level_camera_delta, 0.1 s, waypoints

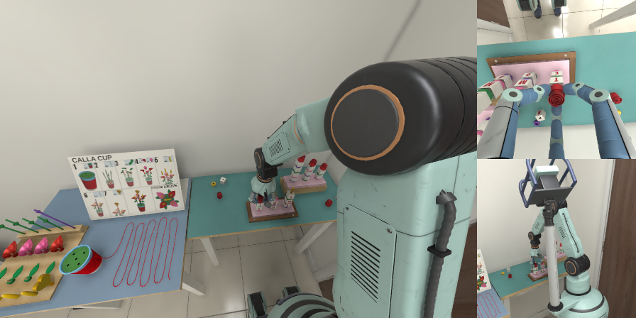R 95 606 352, 0 100 0, -89 0 46, 23, tips 0 -19 145, 17 10 145, -17 10 145. Base. Camera 1523, 0 72 69, 100 0 0

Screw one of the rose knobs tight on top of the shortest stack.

R501500499500600500486t500504498i492497497m508495496 B500500500
